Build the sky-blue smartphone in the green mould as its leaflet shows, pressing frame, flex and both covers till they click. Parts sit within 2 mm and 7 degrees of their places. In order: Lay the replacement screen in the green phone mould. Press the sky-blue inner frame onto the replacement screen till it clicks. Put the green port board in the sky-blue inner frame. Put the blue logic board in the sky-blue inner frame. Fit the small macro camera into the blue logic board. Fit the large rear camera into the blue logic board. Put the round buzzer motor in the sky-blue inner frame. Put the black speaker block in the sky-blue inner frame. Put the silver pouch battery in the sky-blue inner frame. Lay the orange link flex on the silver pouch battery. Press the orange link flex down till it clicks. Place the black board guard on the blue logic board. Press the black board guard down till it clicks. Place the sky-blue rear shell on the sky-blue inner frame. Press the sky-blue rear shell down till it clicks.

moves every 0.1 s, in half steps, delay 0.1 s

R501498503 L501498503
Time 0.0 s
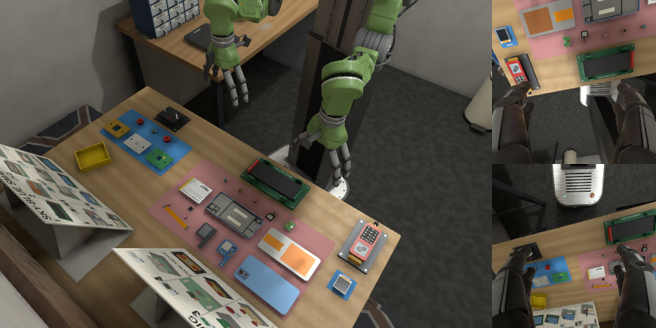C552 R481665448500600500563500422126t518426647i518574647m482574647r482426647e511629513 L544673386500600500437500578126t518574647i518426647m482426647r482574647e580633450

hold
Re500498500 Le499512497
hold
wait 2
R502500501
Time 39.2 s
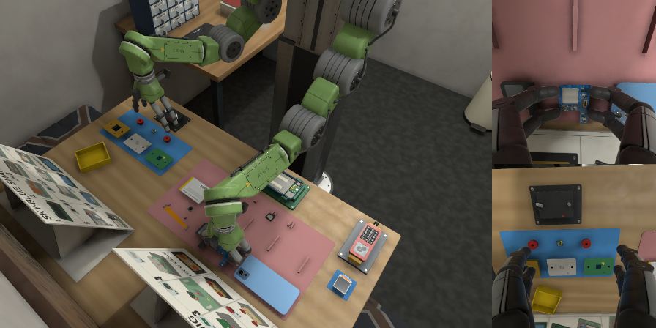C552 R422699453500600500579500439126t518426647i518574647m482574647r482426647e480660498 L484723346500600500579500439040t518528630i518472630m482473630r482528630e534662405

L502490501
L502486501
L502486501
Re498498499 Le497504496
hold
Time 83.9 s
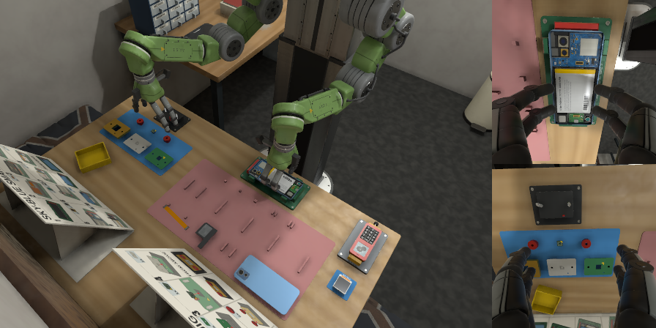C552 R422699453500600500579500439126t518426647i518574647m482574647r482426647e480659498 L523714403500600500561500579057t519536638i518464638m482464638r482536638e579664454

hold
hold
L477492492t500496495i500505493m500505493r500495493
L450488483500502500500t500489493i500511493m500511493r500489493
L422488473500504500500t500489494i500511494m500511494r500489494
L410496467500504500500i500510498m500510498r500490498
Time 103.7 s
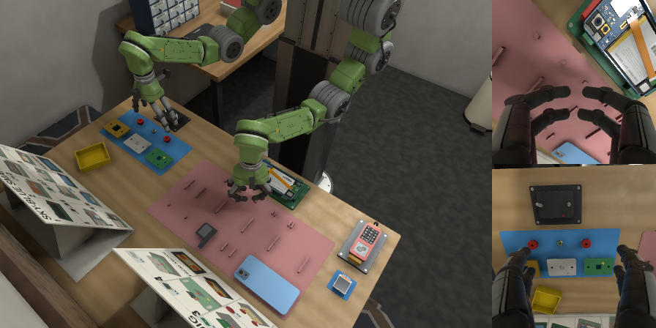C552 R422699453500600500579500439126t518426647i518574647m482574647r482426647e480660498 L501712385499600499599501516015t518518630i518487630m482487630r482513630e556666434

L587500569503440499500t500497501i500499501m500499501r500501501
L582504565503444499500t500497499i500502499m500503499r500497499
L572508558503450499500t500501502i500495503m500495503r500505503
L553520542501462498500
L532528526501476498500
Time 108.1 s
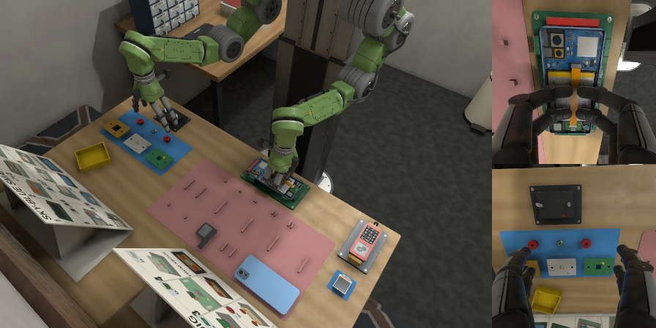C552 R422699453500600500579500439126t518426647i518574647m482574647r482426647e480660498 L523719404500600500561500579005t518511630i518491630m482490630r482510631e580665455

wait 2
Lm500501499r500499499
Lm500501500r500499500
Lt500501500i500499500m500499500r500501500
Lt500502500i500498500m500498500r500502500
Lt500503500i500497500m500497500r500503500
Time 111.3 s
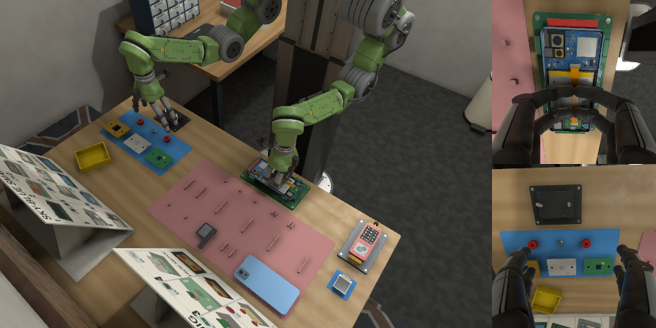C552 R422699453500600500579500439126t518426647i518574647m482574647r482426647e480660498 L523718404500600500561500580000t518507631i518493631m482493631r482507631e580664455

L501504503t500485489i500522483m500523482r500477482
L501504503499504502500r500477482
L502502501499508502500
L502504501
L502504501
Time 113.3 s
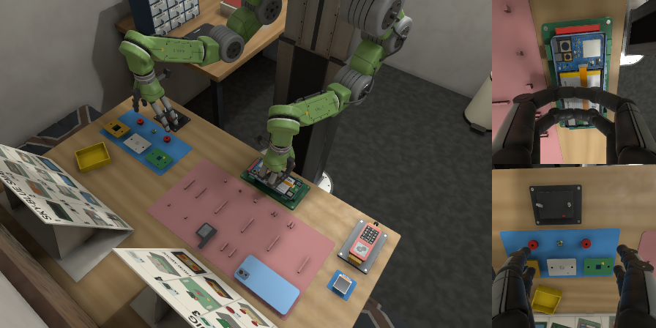C552 R422698453500600500579500439126t518426647i518574647m482574647r482426647e480660498 L520715401500600500570500572000t518506629i518495629m482494630r482506630e576665452

L421496437500564500500t500521503i500475503m500476502r500524502
L420498434499566502500t500512502m500485501
L420498436499566502500
L420498436499566502500r500503500
L420498436499568502500m500499500
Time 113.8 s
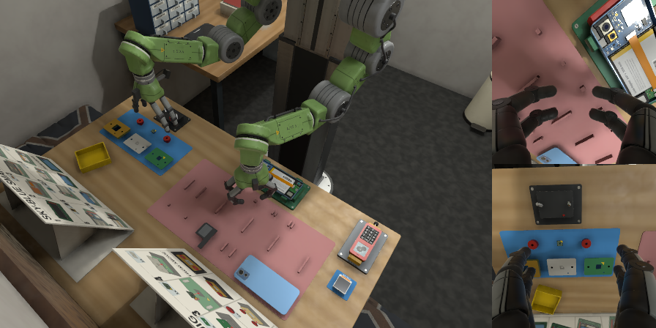C552 R422699453500600500579500439126t518426647i518574647m482574647r482426647e480660498 L498715383501600501598499518048t518532632i518469631m482469631r482531630e557666435

L420498436499568502500t500500498
L420498436498566504500
L422498435496566503500
L427504439496562503500
L434510447499554502500
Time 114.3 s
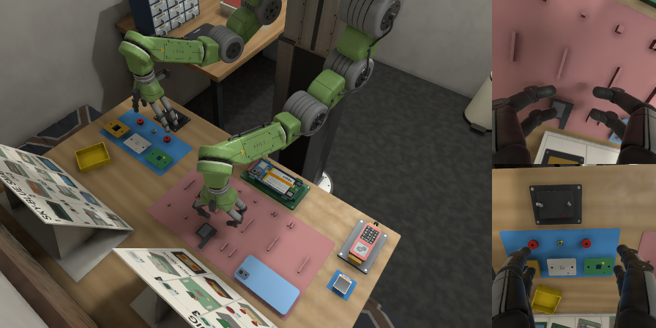C552 R422699453500600500579500439126t518426647i518574647m482574647r482426647e480660498 L477715366501600501592499460048t518532631i518468631m482468631r482532630e537661418

L453522463499540502500
L473530477496524503500
L491524491496510503500
hold
L504502502
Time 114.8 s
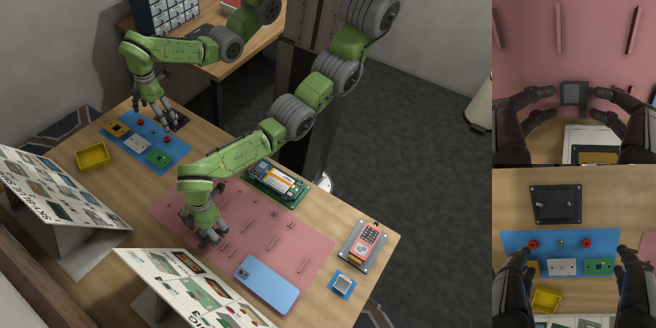C552 R422699453500600500579500439126t518426647i518574647m482574647r482426647e480660498 L468720359501600501579500438048t518532630i518468631m482468631r482532630e527657409

L504502502499500502500
hold
hold
L502506501
L502514501
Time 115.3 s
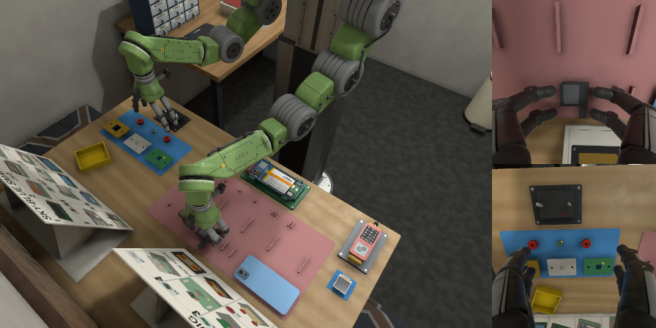C552 R422699453500600500579500439126t518426647i518574647m482574647r482426647e480660498 L468720359500600500579500438048t518532630i518468631m482468631r482532630e527657410

L502516501
L502514501
hold
hold
hold
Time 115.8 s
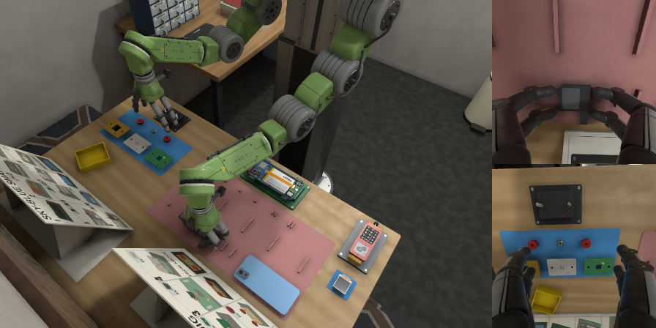C552 R422699453500600500579500439126t518426647i518574647m482574647r482426647e480660498 L468723359500600500579500438048t518532630i518468631m482468631r482532630e527658409

Lt500495500i500505500m500505500r500495500
hold
Li500505500m500505500
Li500501500m500501500r500499500
Lt500498499i500502499m500502499r500498499
hold
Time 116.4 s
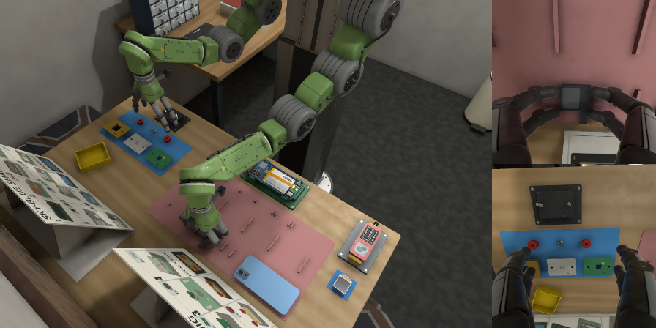C552 R422699453500600500579500439126t518426647i518574647m482574647r482426647e480660498 L468723359500600500579500438040t518528631i518472631m482472631r482528630e527658410

hold
Lt500498500r500499500
L501496503
L501494503
L502490501
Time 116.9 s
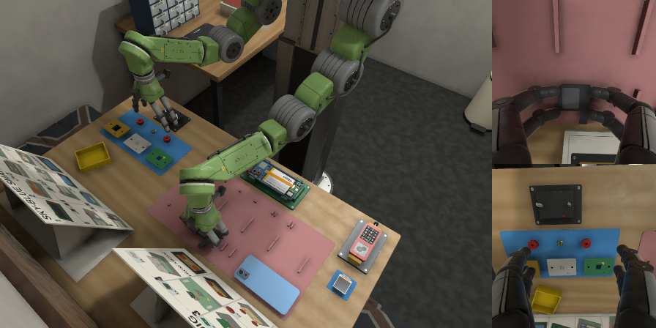C552 R422699453500600500579500439126t518426647i518574647m482574647r482426647e480660498 L468723359500600500579500438039t518528631i518473630m482473630r482527630e527658410

L502486501
L502486501
hold
hold
hold
L508482511
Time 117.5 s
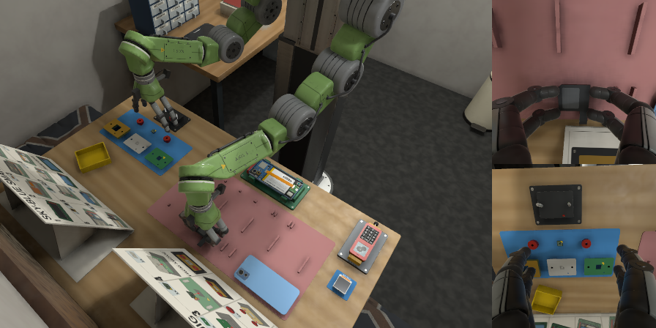C552 R422699453500600500579500439126t518426647i518574647m482574647r482426647e480660498 L468721359500600500579500438039t518528631i518473630m482473630r482527630e527657410

L518468522
L538466546e534526536
L554476569e551538552
L564486585e562542562
L569494589
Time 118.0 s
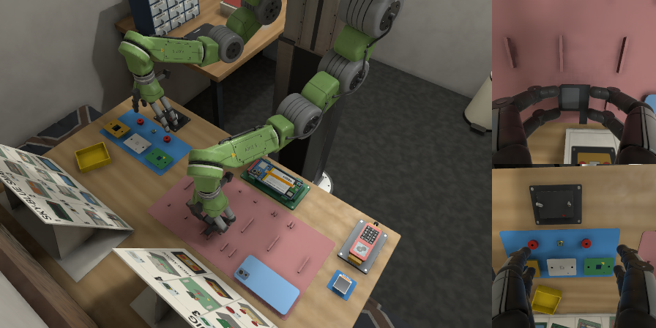C552 R422699453500600500579500439126t518426647i518574647m482574647r482426647e480660498 L475715367499600499579500438039t518527631i518473630m482473630r482527630e534662417

L570502590
L572502591
L570500592
L570500592
L570500592
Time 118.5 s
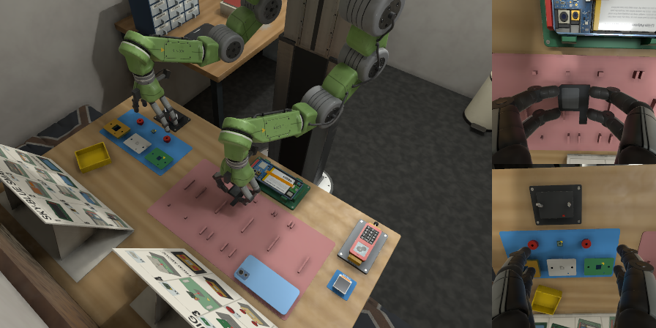C552 R422699453500600500579500439126t518426647i518574647m482574647r482426647e480660498 L490714388499600499579500438039t518527631i518473630m482473630r482527630e553670435

L570502590
L565502583
L555502572
L539510549
L525518532
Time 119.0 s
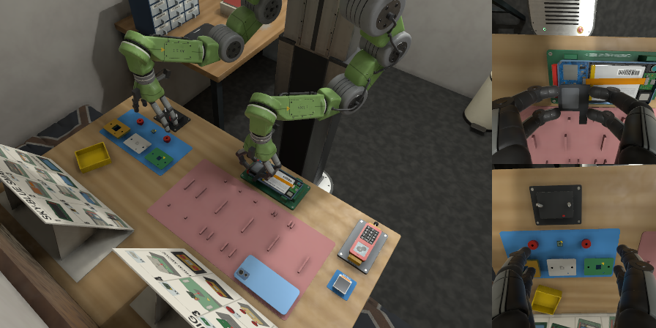C552 R422699453500600500579500439126t518426647i518574647m482574647r482426647e480660498 L507715410499600499579500438039t518527631i518473630m482473630r482527630e574670449

L513514515
hold
hold
hold
L501504503
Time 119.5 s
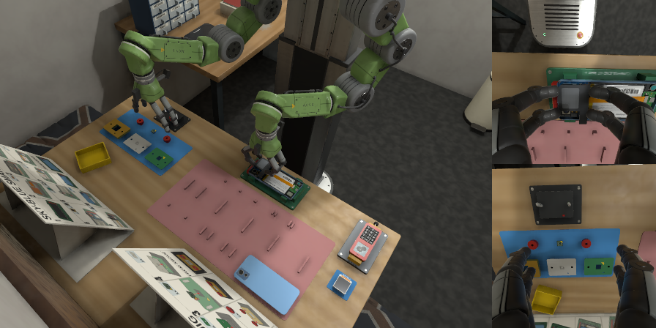C552 R422699453500600500579500439126t518426647i518574647m482574647r482426647e480660498 L511717415500600500579500438039t518527631i518473630m482473630r482527630e578670451

L501508503
L502510501
L502508501
hold
hold
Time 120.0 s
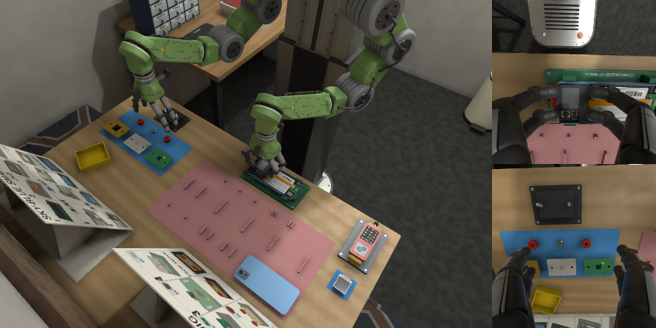C552 R422699453500600500579500439126t518426647i518574647m482574647r482426647e480660498 L511719415500600500579500438039t518527631i518473630m482473630r482527630e578671451

hold
Li500501500
Lt500499500i500501500m500501500
Lt500501500i500499500m500499500r500501500
Lt500502500i500498500m500498500r500502500
Lt500503500i500497500m500497500r500503500
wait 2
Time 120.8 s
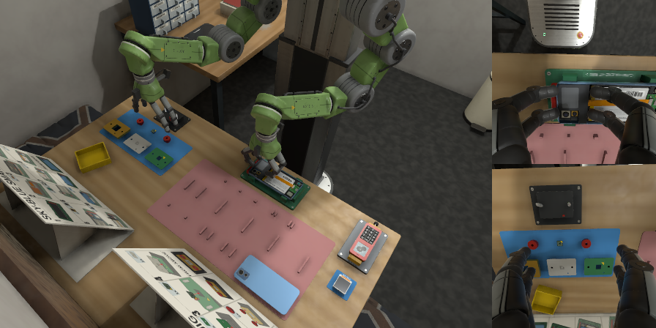C552 R422699453500600500579500439126t518426647i518574647m482574647r482426647e480660498 L511719415500600500579500438043t518529631i518471630m482471630r482529630e578671451

hold
L502498501
L502492501
L502490501e498502499
Le498504499
hold
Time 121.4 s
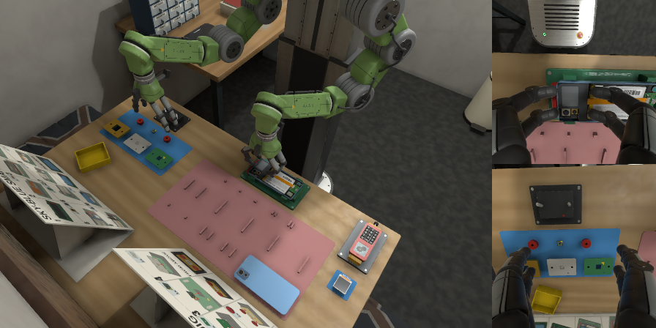C552 R422699453500600500579500439126t518426647i518574647m482574647r482426647e480660498 L511718415500600500579500438044t518530631i518470630m482470630r482530630e578671451

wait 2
Lt500493500i500505501m500505501r500495501
hold
Li500505500
Li500505500m500505500r500495500
Lt500499500i500505500m500505500r500495500
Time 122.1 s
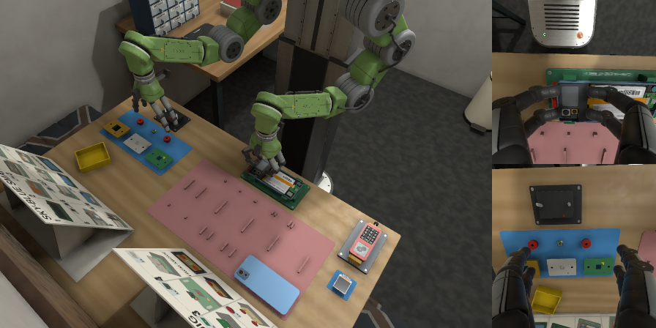C552 R422699453500600500579500439126t518426647i518574647m482574647r482426647e480660498 L511718415500600500579500438034t518524631i518474631m482474631r482526631e578671451

Lt500499500i500504500
Lt500501500i500501500m500501500r500499500
Lt500498498i500506497m500506497r500494497
L501502503t500499500i500501500m500501500r500500499
L500504504t500498499i500504499m500504499r500497499
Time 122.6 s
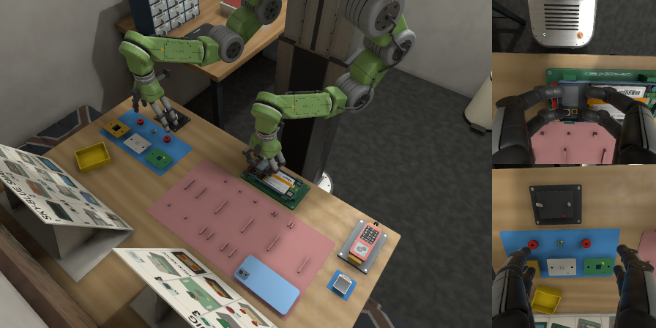C552 R422699453500600500579500439126t518426647i518574647m482574647r482426647e480660498 L511718415500600500579500438026t518522630i518481630m482481630r482519630e578671451

L502506505t500499501i500498501m500498501r500502501
L501506503r500502501
L502508501
L502508501
Lm500498501
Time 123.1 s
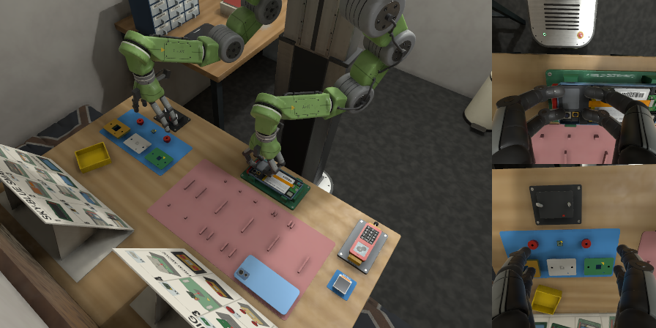C552 R422699453500600500579500439126t518426647i518574647m482574647r482426647e480660498 L511719416500600500579500438025t518521631i518480630m482480630r482520630e578671451

Lr500501501
L502502501i500499501
L502494501t500501501m500498501
L502488501m500498501r500502501
L501482503r500501500
L501484503m500501500
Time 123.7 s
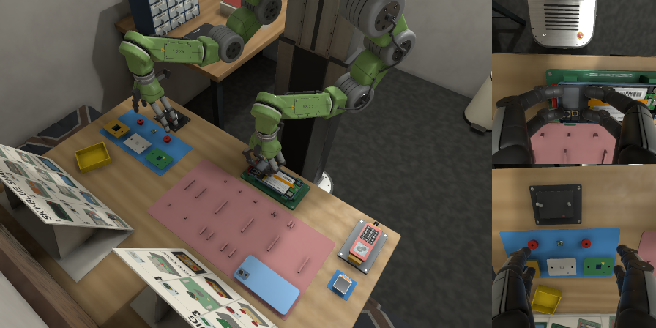C552 R422699453500600500579500439126t518426647i518574647m482574647r482426647e480660498 L511718416500600500579500438026t518521631i518479631m482478631r482521631e578671451

Lm500501500
hold
hold
L501480483500492500500t500505500i500495500m500494500r500505500
L500464462500482500500t500511500i500489500m500489500r500511500
L501464432500466500500t500513505i500484507m500484507r500515507
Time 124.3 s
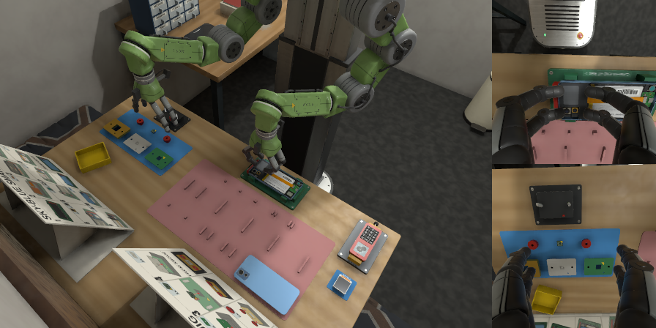C552 R422699453500600500579500439126t518426647i518574647m482574647r482426647e480660498 L511715415500600500580500440028t518522631i518478631m482478631r482522631e577670450

L502480410500456500500t500514512i500482515m500482515r500518515
L502490397498450499500t500518514i500482514m500482514r500518514
L501496394498448499500t500515509i500487508m500487508r500513508
L500498392498446499500t500509504r500507503
Re500498500 L500498392498446499500e454498439
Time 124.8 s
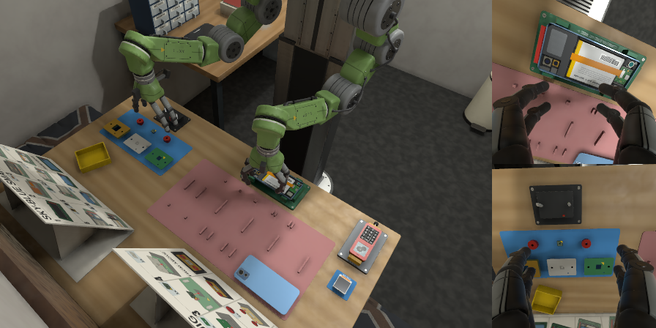C552 R422699453500600500579500439126t518426647i518574647m482574647r482426647e480660498 L511711393500600501596500473078t518547645i518453646m482453646r482548646e566667443

L500498392497446501500
L499498394497446501500
L499498394497448501500
L502498393496448498500
L502498393496446500500
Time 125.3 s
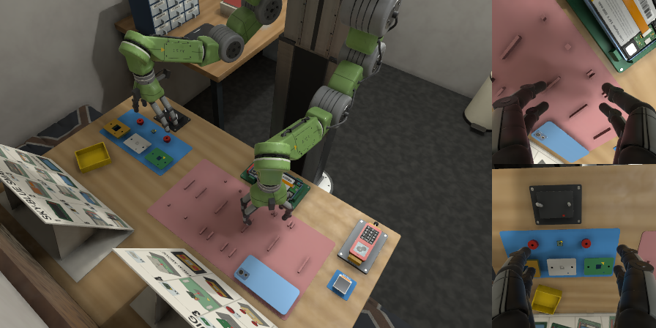C552 R422699453500600500579500439126t518426647i518574647m482574647r482426647e480660498 L511711365500600502598500520084t518550647i518450646m482450646r482551647e555664425

L500498392497446501500
L499498394497448501500
L499498394496448500500
L499504402496452500500
L500510414497458501500
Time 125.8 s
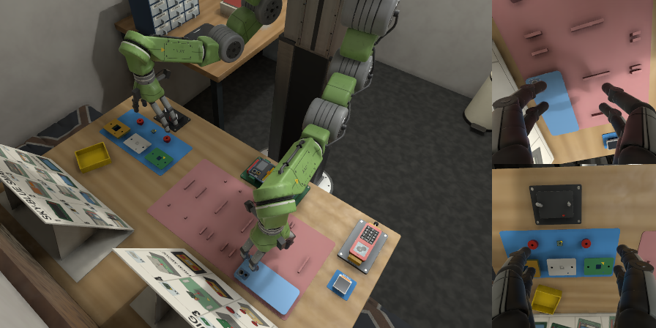C552 R422699453500600500579500439126t518426647i518574647m482574647r482426647e480660498 L511711340500600502581499558084t518550646i518450646m482450646r482550647e547656404

L499522440497470501500
L498528466496482500500
L500522487496492500500
hold
hold
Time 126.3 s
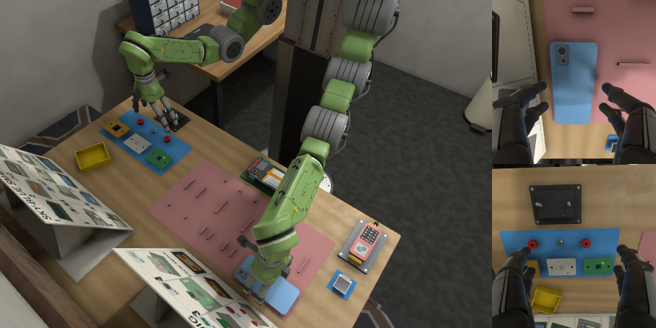C552 R422699453500600500579500439126t518426647i518574647m482574647r482426647e480660498 L510716323500600501561499579084t518550646i518450646m482450646r482550647e544650393

hold
hold
hold
L499510502
L499518502
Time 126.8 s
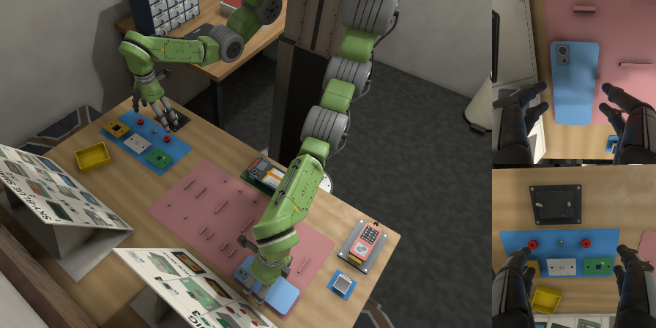C552 R422699453500600500579500439126t518426647i518574647m482574647r482426647e480660498 L510716323500600500561500579084t518550646i518450646m482450646r482550647e544651393

L502522501
L502520501
L501514503
L501510503
hold
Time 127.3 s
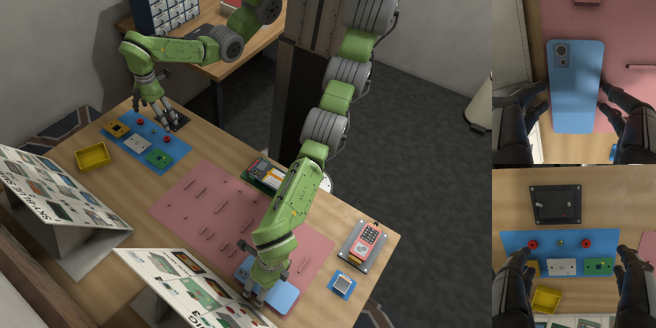C552 R422699453500600500579500439126t518426647i518574647m482574647r482426647e480660498 L510721323500600500562500579084t518550646i518450646m482450646r482550647e544652393

hold
Lt500496500i500503500m500504500r500497500
Lt500494500i500505500m500506500r500495500
Li500505500
Lr500494500
Lt500503500m500503500r500498500
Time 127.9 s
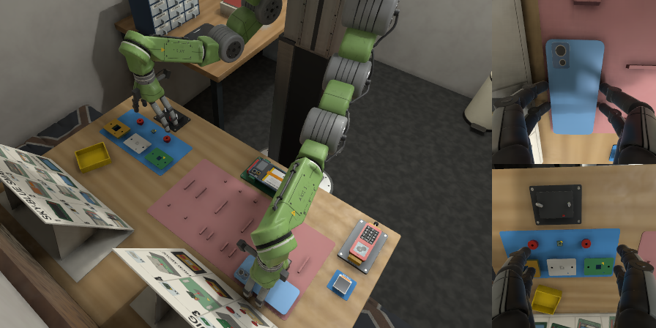C552 R422699453500600500579500439126t518426647i518574647m482574647r482426647e480660498 L510721323500600500561500579075t518545647i518454646m482455646r482550646e544652392

Lt501500500i500506500m500507500r500494501
Lt500499500
Lt500497500i500506500m500507498r500492500
L501498503r500492500
L501492503
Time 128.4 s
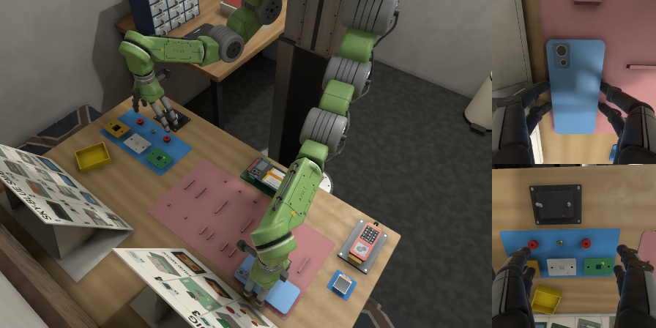C552 R422699453500600500579500439126t518426647i518574647m482574647r482426647e480660498 L510721323500600500561500579074t518546647i518457646m482457646r482549646e544652392

L501486503t500497500r500496500
L501478503
L501476503
L502482501
hold
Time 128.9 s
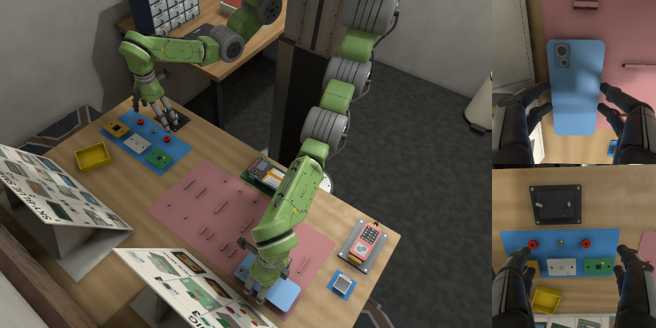C552 R422699453500600500579500439126t518426647i518574647m482574647r482426647e480660498 L510719323500600500561500579073t518546647i518457647m482458645r482547646e544651393

hold
hold
L502480514
L504464530e505508522
L508464559e514524546
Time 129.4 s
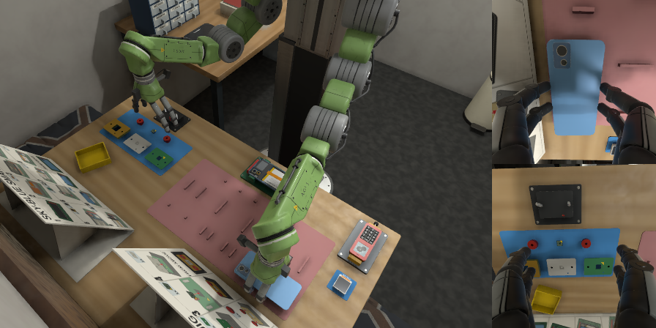C552 R422699453500600500579500439126t518426647i518574647m482574647r482426647e480660498 L510716324500600500561500579073t518546647i518457647m482458645r482547646e544651394

L510476587503500499500
L515488606
L516496613503502499500
L515500615
L514500617504500500500
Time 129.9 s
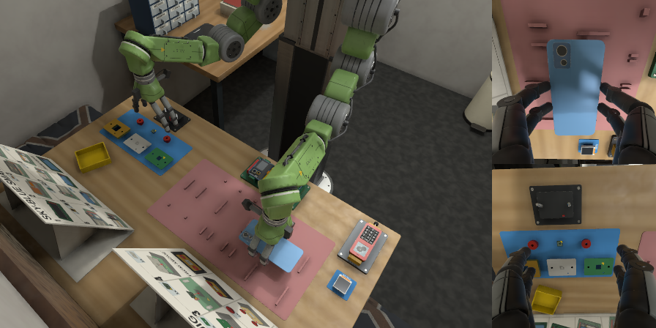C552 R422699453500600500579500439126t518426647i518574647m482574647r482426647e480659498 L513711345500600500562500579073t518546647i518457647m482458645r482547646e551659412

L515500615504500500500
L517500616
L517500616e544508580
L515500615504502500500e546506577
L515502615e550504572
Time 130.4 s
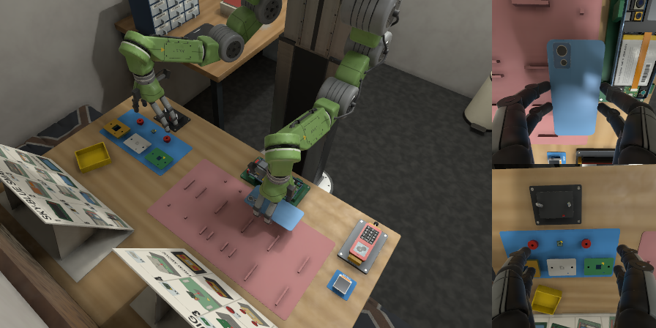C552 R422699453500600500579500439126t518426647i518574647m482574647r482426647e480659498 L517711374500600500562500578073t518546647i518457647m482458645r482547646e562662435

L516502613
L515502606504500500500
L513504590
L510516560
L505526531503500499500
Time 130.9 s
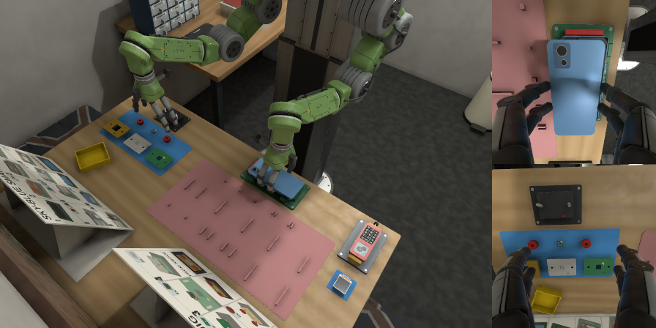C552 R422699453500600500579500439126t518426647i518574647m482574647r482426647e480659498 L520711402499600502563499578073t518546647i518457647m482458645r482547646e575662451

L503522512
hold
hold
hold
L501504503
L500508500
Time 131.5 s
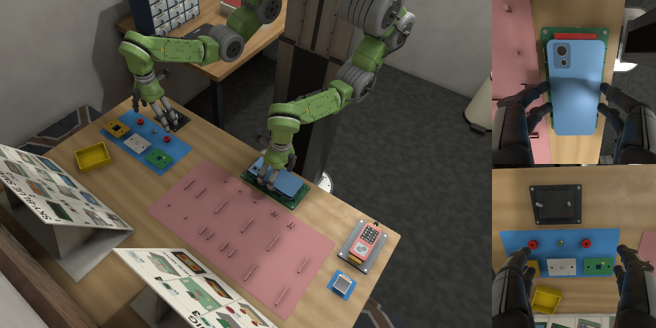C552 R422699453500600500579500439126t518426647i518574647m482574647r482426647e480659498 L520715404500600503563498578073t518546647i518457647m482458645r482547646e578662453

L500510500
L502506501
L502504501
hold
hold
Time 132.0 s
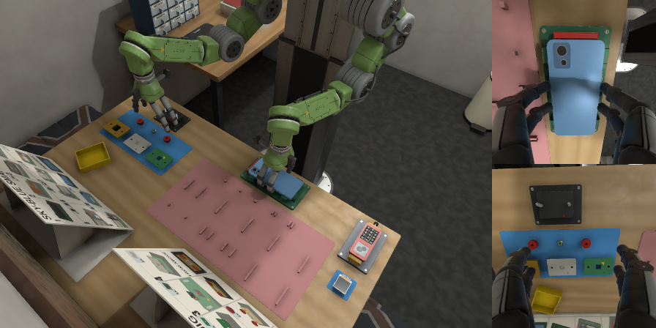C552 R422699453500600500579500439126t518426647i518574647m482574647r482426647e480659498 L520717404500600503563498578073t518546647i518457647m482458645r482547646e578663453

hold
L502498501t500498500i500502500m500502500r500498500
L502496501t500501500i500501500m500501500r500500501
L502492501i500499500m500499501r500501500
L501486503t500502500i500498500m500498502r500502500
L501484503t500502500i500497500m500497502r500502500
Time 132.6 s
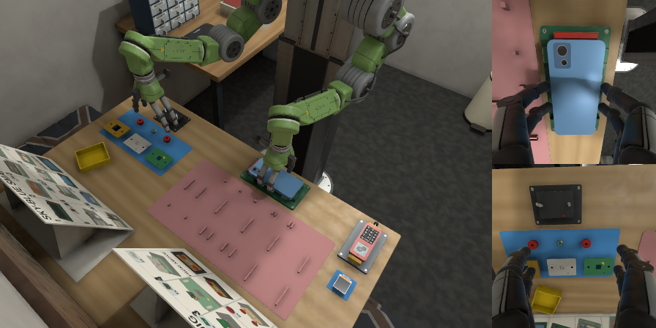C552 R422699453500600500579500439126t518426647i518574647m482574647r482426647e480659498 L520716404500600503563498578075t518548647i518457647m482457645r482548647e578663453

L501484503t500503500i500497500m500497501r500503500
L502488501t500502500i500495500m500495500r500501500
hold
Lm500496500
Li500498500
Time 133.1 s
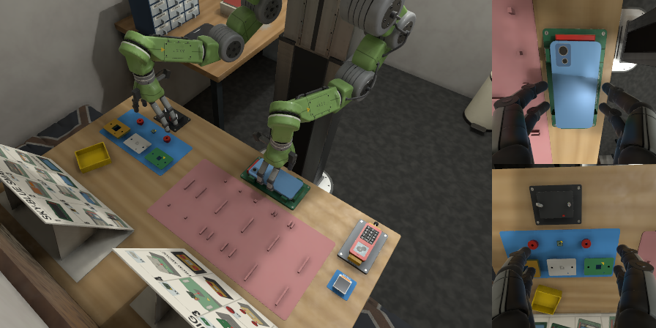C552 R422699453500600500579500439126t518426647i518574647m482574647r482426647e480659498 L520713404500600503563498578083t518550647i518451647m482451647r482550647e577662453

Lt500495500i500503500m500503500r500497500
Lt500490495i500509495m500510495r500492497
Lt500488491i500512491m500512491r500488492
Lt500491491i500513486m500512486r500487487
Lt500495493i500504493m500504493r500495493
Lt500497496i500503494m500503494r500496493
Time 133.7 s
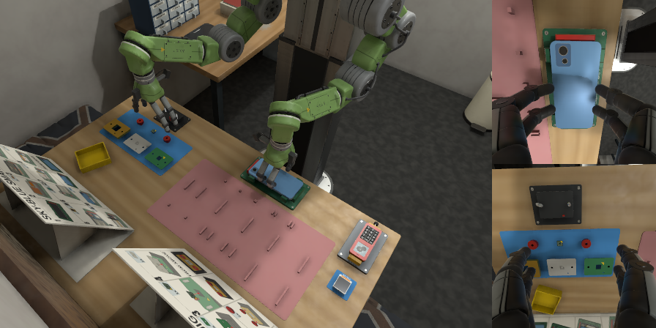C552 R422699453500600500579500439126t518426647i518574647m482574647r482426647e480659498 L520713404500600503563498578055t518537638i518466636m482465636r482536637e577662453

Lr500498496
hold
Lt500499498
Lt500498499i500502499m500502499r500498499
L502502501t500496502i500508498m500509498r500492498
